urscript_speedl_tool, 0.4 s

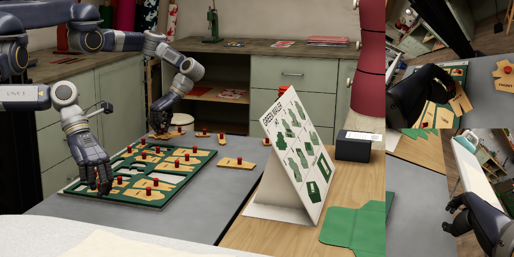R -233 500 1172, 0 100 0, 63 0 -78, 30, tips 15 24 124, 24 69 125, 6 69 125, -10 40 66, -22 39 60. L -115 535 1779, 1 100 -4, 96 0 29, 8, tips 15 -34 124, 23 -57 126, 6 -56 126, -9 -40 63, -21 -39 57. Base. Camera 612, 0 29 96, 100 1 0

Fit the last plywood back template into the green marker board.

speedl(in_tool([-0.001, 0.001, 0.000, 0.00, 0.00, 0.00]), a=5) # right
rq_move(174) # right
set_thumb([0.000, 0.000, 0.000]) # right
set_index([0.000, 0.000, 0.000]) # right
set_middle([0.000, 0.000, 0.000]) # right
set_ring([0.000, 0.000, 0.000]) # right
set_little([0.000, 0.000, 0.000]) # right
speedl(in_tool([-0.021, -0.050, 0.039, -0.05, -0.21, 1.48]), a=5) # left
rq_move(255) # left
set_thumb([0.000, 0.000, 0.000]) # left
set_index([0.000, 0.000, 0.000]) # left
set_middle([0.000, 0.000, 0.000]) # left
set_ring([0.000, 0.000, 0.000]) # left
set_little([0.000, 0.000, 0.000]) # left
set_base([0.000, 0.000, 0.000])
